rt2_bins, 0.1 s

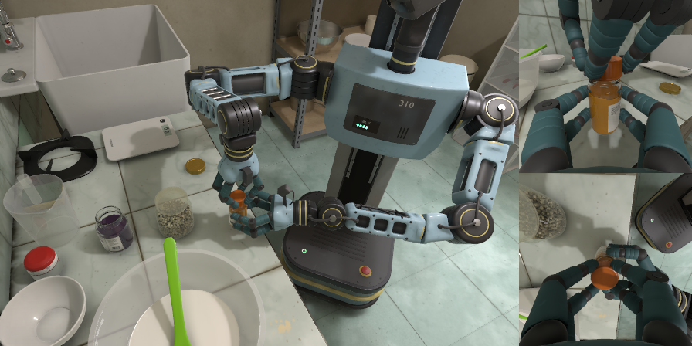R 440 -279 131, 1 0 -100, -73 68 -1, 15, tips 19 -17 129, 19 14 128, -19 13 128, -19 -15 128. L 439 -278 72, 27 -96 -13, -96 -27 0, 34, tips 19 24 130, 19 -27 131, -19 -27 131, -19 25 131. Camera 931 -73 731, -68 -22 -70, -35 94 4

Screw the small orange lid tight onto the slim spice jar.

0 128 128 128 128 128 118 254 128 128 128 128 128 129 128 128 128 128 128 129 128 128 128 128 128 128 210 128 128 128 128 128 128 128 128 128 128 128 128
